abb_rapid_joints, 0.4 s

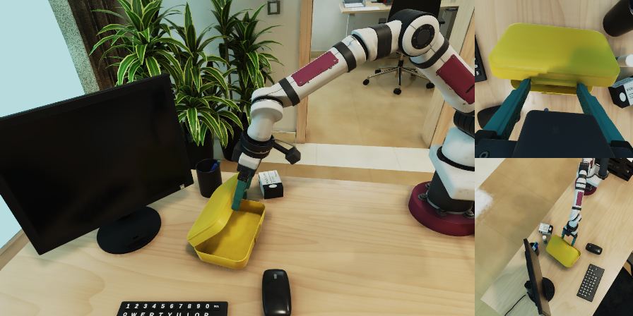R joints -22 42 75 -26 57 20, 519 174 908, 28 -4 -96, -12 -99 0, 70. Camera 372 705 1377, 22 -80 -55, -97 -22 -8
MoveAbsJ [-22.0,42.2,74.9,-25.9,57.3,19.6], vmax, fine, tool0;
g_MoveTo 70.0;

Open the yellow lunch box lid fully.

MoveAbsJ [-19.9,48.2,58.6,-29.3,63.1,15.3], vmax, fine, tool0;
g_MoveTo 68.9;
